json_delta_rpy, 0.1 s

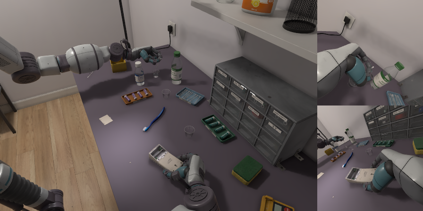R 586 -72 17, -39 68 -62, 87 50 0, 37, tips 23 19 153, 22 96 155, 9 56 78. L 734 538 104, 65 -67 -37, -72 -70 0, 0, tips 24 -49 133, 28 -65 135, 9 -56 79. Camera 412 -498 703, 21 73 -65, 95 -31 -3

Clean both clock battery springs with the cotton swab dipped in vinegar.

{"right": {"grip": 0.18}, "left": {"position": {"x": -1.1, "y": -1.3, "z": -5.5}}}
